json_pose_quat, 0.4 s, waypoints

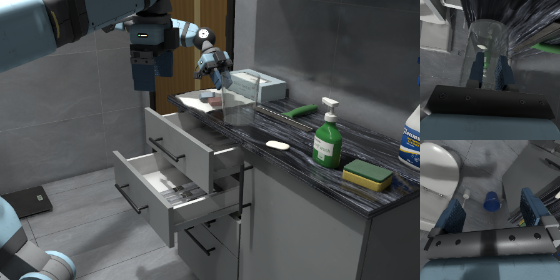R 585 80 1116, 0 0 -100, 0 100 0, 94. L 615 633 952, 50 -50 -71, 71 71 0, 22. Camera 866 -672 1331, -20 89 -40, 97 22 1
{"right": {"position": [0.585, 0.080, 1.116], "rotation": [0.000, -0.001, -1.000, 0.000], "gripper": 0.094}, "left": {"position": [0.615, 0.633, 0.952], "rotation": [0.351, 0.354, 0.855, -0.144], "gripper": 0.022}}

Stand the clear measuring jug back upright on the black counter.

{"right": {"position": [0.584, 0.080, 1.116]}, "left": {"position": [0.615, 0.633, 0.942], "rotation": [0.351, 0.355, 0.855, -0.144], "gripper": 0.062}}
